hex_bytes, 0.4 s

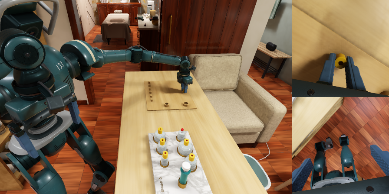R -215 306 286, 0 100 0, -48 0 -88, 110. L 262 607 967, 13 99 7, 40 1 -92, 20. Base. Camera 637, 0 57 82, 100 0 0

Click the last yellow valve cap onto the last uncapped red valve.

80080080080080080000070D9965ED7F785881CE94800800800
